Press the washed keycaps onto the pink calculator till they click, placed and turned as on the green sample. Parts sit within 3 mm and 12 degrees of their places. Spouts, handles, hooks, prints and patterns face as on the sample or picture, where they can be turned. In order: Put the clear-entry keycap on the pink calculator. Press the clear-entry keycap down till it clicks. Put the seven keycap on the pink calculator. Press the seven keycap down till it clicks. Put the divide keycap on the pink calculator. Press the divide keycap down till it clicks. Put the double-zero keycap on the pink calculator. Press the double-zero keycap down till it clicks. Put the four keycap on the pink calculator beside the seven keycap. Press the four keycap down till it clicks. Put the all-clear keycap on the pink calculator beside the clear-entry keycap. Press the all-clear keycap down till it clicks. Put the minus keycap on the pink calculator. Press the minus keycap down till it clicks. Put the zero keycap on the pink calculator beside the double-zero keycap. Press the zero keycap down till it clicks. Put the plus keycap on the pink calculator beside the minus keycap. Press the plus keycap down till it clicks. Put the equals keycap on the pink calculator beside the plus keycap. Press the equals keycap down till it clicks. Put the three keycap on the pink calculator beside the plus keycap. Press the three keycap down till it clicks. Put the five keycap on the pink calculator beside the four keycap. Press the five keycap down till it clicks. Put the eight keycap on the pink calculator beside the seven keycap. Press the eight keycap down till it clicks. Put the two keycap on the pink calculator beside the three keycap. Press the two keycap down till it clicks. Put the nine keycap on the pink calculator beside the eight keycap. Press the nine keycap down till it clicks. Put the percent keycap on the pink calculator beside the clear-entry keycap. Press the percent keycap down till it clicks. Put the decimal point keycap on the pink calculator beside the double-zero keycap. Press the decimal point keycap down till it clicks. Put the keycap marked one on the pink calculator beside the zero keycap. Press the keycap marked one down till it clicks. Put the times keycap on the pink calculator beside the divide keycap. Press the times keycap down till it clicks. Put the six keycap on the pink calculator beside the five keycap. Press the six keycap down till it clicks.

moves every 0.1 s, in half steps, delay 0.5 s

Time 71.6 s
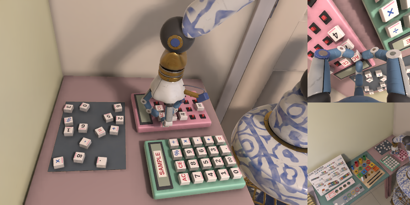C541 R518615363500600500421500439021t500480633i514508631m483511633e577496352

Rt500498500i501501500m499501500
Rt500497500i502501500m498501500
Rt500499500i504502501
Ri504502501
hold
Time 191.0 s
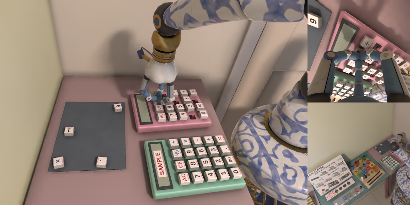C541 R515615381500600500598500521000t500493634i507504634m493504634e562514327

Rt500505497i491496495m509496495
Rt500508495i488494492m512494492
R497510500
R494494492
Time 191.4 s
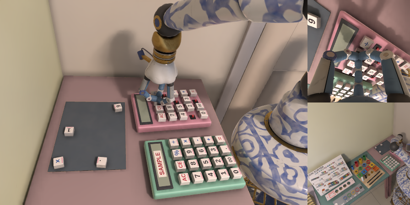C541 R515615381500600500598500521000t500493632i506503633m493503633e561514327

R486478481500498500500
R473476456500486500500t500501497i494498494m506497494
R461488432500472500500t500491501i506504498m495504498
R451498419500466500500t500485500i513509499m487508499
R449500416498466501500t500485502i513509500m486508500
R449498416498466501500t500491500m490506501
R449500416498466501500i505503501e496522474
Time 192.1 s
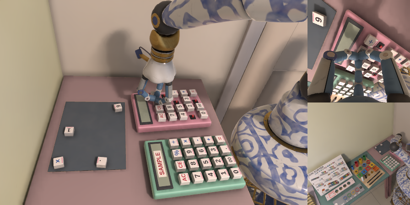C541 R513612378500600500597500523000t500493633i506502633m493503634e563514326

R448500414500466500500e492524476
R448500414500466500500e492524481
R450502418498466501500e488524487
R452508424498466501500e485526489
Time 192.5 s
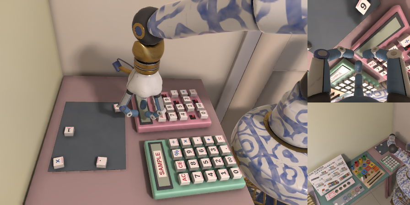C541 R502612360500600500589500547025t500478633i517510632m482510632e565515321

R461520439498466501500e483526493
R472530458498468501500e484524495
R486530478498476501500e488518497
R494524492498486501500
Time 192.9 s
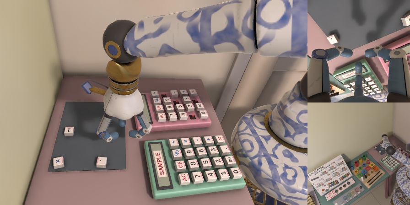C541 R491612341501600501573499568031t500476633i520512633m480512632e563521315

R499512498498494501500
R500504500498498501500
R501500502
hold
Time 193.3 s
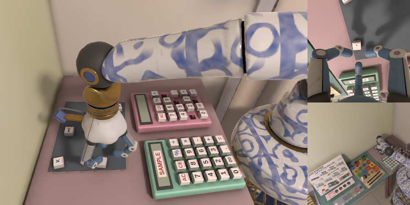C541 R484617329501600501554499584031t500476633i520512633m480512632e559527313

hold
hold
R500506500
R500512500
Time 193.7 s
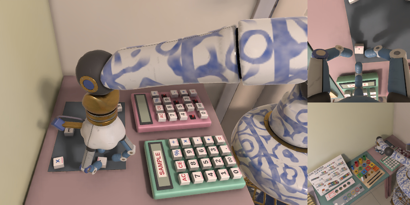C541 R484619328500600500550500586031t500476633i520512633m480512632e558528313

R500514500
R501512502
hold
R500502500
Rt500504500i497498500m502499500
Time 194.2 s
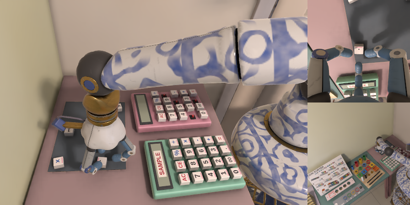C541 R484620328500600500551500586031t500476633i520512633m480512632e558528313

Rt500506500i496497500m504498500
Ri495497500
Rt500504500i495497500m504498500
Rt500500499i498499498m501499499
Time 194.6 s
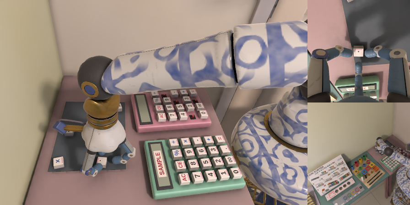C541 R484622329500600500551500586031t500476633i520512633m480512632e558529313

Rt500501498i497497497m501499499
hold
Ri499498499
Rt500501499
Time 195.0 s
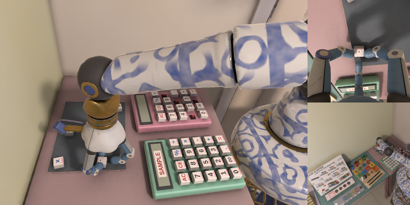C541 R484622329500600500551500586024t500481633i518511634m483510632e558529313

hold
hold
R500496500t500502499i498497499m501500500
R500490500
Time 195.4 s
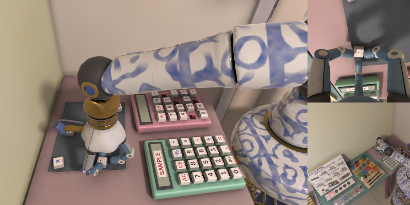C541 R484622328500600500551500586023t500480633i517511633m484509632e558529313

R500478500
R503466500500496500500
R509454509500480500500
R517450517500460500500
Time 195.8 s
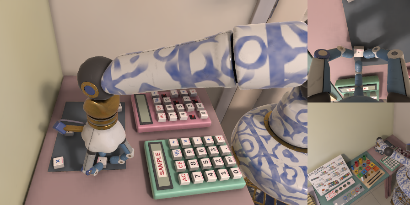C541 R484622328500600500551500586023t500480632i517511633m484509632e558529313

R532462531500438500500
R546478543500422500500
R555490552499416498500e530448535
R556496553500414497500
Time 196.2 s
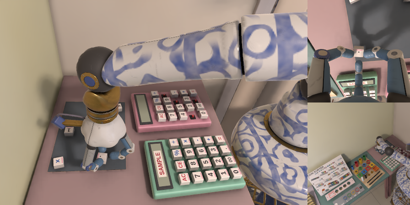C541 R484616329500600500548500588022t500480632i517511633m485509632e559527314

R555500552502414499500
R556500553500414500500
R556498553499414498500
R555498552500414497500
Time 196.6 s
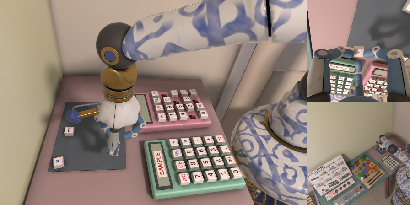C541 R492609336499600500500500600022t500480632i517511633m485509632e565516319

R555500552502414499500
R556500553500414500500
R556500553499414498500
R555500552500414497500
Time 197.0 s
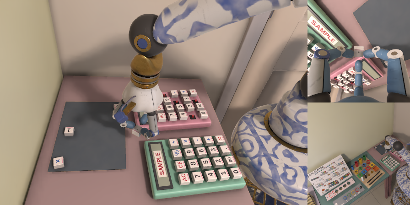C541 R504609348499600500439500579022t500480632i517511633m485509632e571505329

R555500552502414499500
R555498552500414500500
R556498553499414498500
R556500553500414497500
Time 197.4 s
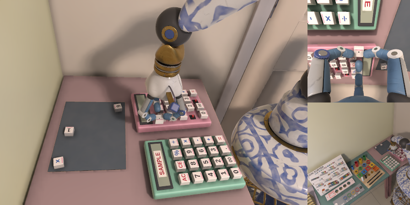C541 R516609360499600500403499526022t500480632i517511633m485509632e578497342

R554502550502414499500
R551502547500416500500
R544502540499428498500
R533504533500442497500
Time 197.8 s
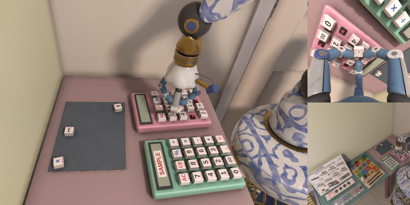C541 R528609372499600500408499461022t500480632i517511633m485509632e586492353

R521506522502460499500
R514508512500478500500
R506506505
R501502502
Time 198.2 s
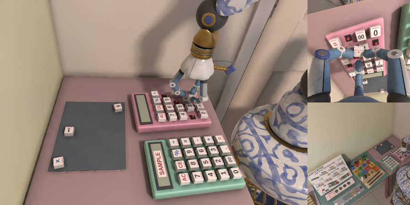C541 R540609383499600499449499414022t500480632i517511633m485509632e593490360

R500500500502500499500
hold
hold
R500508500
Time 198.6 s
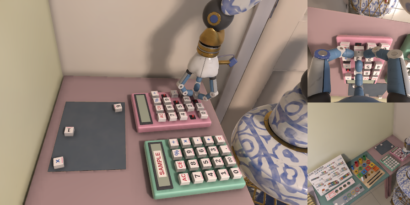C541 R544611387500600499472499404022t500480632i517511633m485509632e595489362

R500518500500502500500
R500518500
R500512500
R501506502
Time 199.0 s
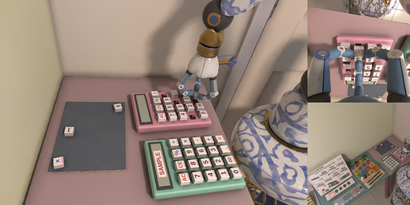C541 R544611387500600500472500404022t500480632i517511633m485509632e594489362

R500504500
hold
hold
R500500500
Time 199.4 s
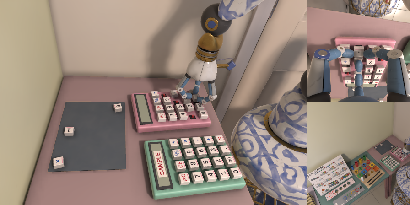C541 R544614387500600500472500404022t500480632i517511633m485509632e592490362

hold
hold
Rt500501500i500499500
Rt500499500i501500500
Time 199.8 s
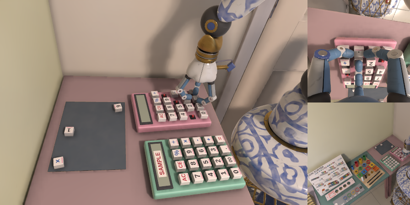C541 R544615387500600500472500404022t500480633i517511633m485509632e590490362

Rt500498500i501501500m499501500
Rt500497500i502501500m498501500
Rt500499500i502501500m497502501
hold
Rm498501500
hold
R500494500
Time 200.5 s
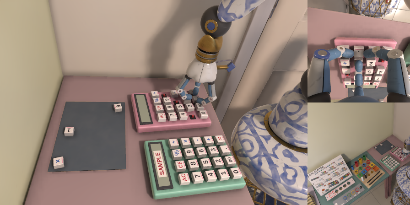C541 R544615387500600500472500404023t500479633i517511633m485509632e590490362

R501488502t500503500i497498500m502499501
R510492503t500505500i495497500m505497501
R515500504t500505500i495497499m504498500
Rt500504500i495497499m504497500
R503500500t500504500i495497500m504497500
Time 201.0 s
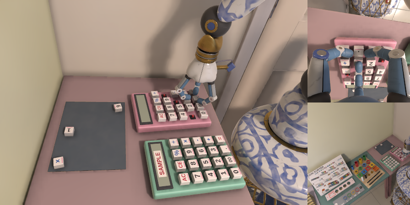C541 R544615387500600500472500404027t500478633i519511633m482511632e590490362

Rt500504500i496497500m504497500
Rt500504500i496497500m504497500
Rt500504500i495497500m505497500
Rt500505500m505498500
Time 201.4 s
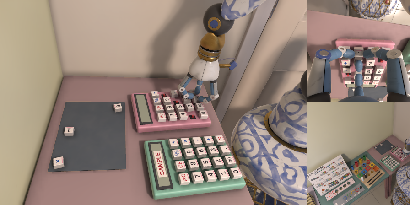C541 R546614388500600500472500404019t500482633i515509633m485509633e593490362

Rt500505500i495497500m505498500
Rt500505500m504498500
Ri498499499m502499499
R500502500t500503498i495497497m505497497
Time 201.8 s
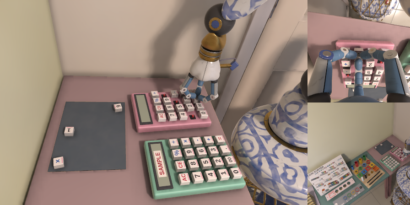C541 R546614388500600500472500404009t500487633i510506633m489506633e593490362

R501506502t500503497i495497496m505497496
R501508502
R500508500t500503498
R500512500e487504492
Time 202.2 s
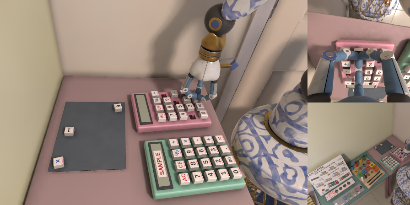C541 R546614388500600500472500404000t500492634i507504634m493504634e593490362

R500514500e485504493
Rt500504498i493497496m506496496e488504497
Rt500506497i490495494m510495494
Rt500507496i488494493m511494493
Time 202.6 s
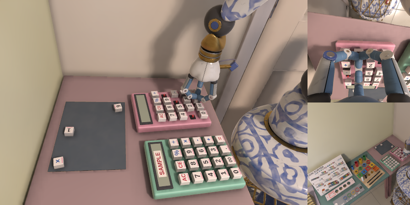C541 R546615388500600500472500404000t500492633i507503633m493504633e592490362

hold
R500508500
R493492497
R480478492500498500500
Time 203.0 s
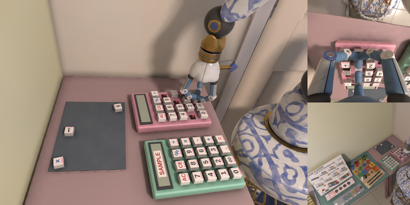C541 R546615388500600500472500404000t500493632i507503632m493503632e591490361

R453478482500488500500t500501497i495498495m504498495
R427488471500478500500t500491500i506504498m493504498
R410498464500474500500t500484501i514508500m486508500
R406500462500474500500t500485503i514508501m486508501
R406500462498474501500t500491500i510506501
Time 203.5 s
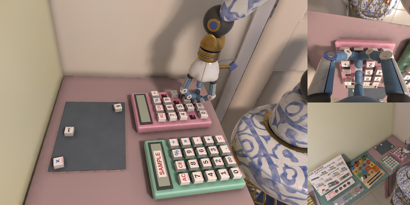C541 R545614388500600500472500404000t500493632i506503633m494503633e592490361

R406500462500474503500
R406500462500474503500t500499499
R403498461498474501500e442534481
R404500463498476501500
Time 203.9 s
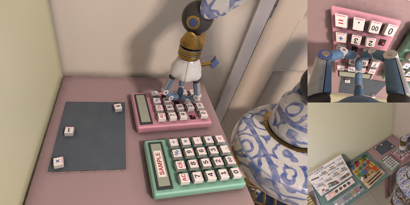C541 R529612381501600500487500401017t500482633i513507632m486508632e585492359

R406500462500474503500
R405500465500474503500
R405500465500474503500
R404500463500474503500
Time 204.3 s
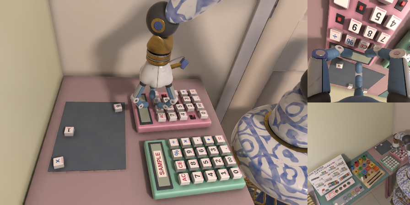C541 R508612372501600500507500400031t500476632i520512633m479512633e572499355

R406500462500476503500
R407502464500476500500
R412506467500474500500
R430520474500474503500
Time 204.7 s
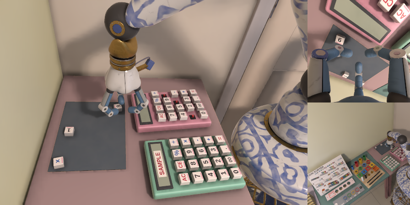C541 R487612363501600500526500404031t500476633i520512633m479512633e559508352

R451530484500476503500
R473530493500482503500
R488524497500488503500
R497512500
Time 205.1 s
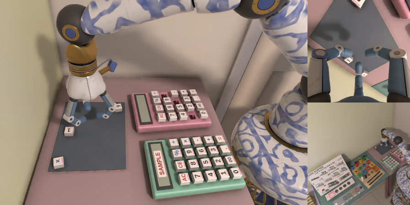C541 R467612355502600500544500410031t500476633i520512633m479512633e546522351

hold
hold
hold
R502506499
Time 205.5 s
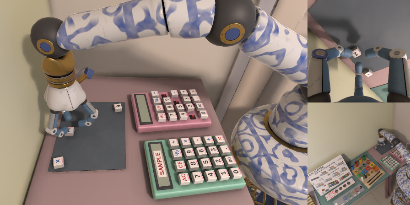C541 R458618351501600500558500419031t500476633i520512633m479512633e537536351

R503512500
R501514502e500506493
R500512500
hold
R501504502
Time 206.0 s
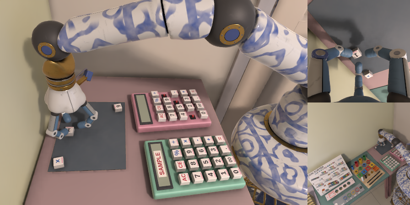C541 R458619351500600500559500419031t500476633i520512633m479512633e537537351

R501502502t500504500i498499500m503499500
Rt500506500i496498500m505498500
Ri496498500
Rt500504500i496498500m504497500
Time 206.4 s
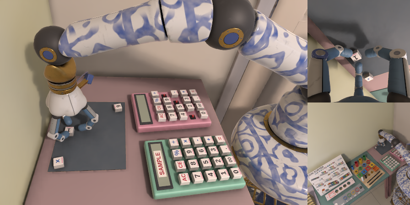C541 R458622351500600500559500419031t500476633i520512633m479512633e537538350

Rt500499499i499499499m501498498
Rt500500499i499499499m502497498
hold
Rt500503499i498499500m503498499
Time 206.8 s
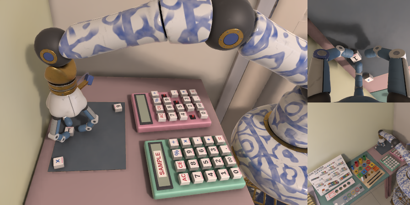C541 R458622351500600500559500419027t500479633i519511633m481511633e537538350

hold
hold
hold
R500496500
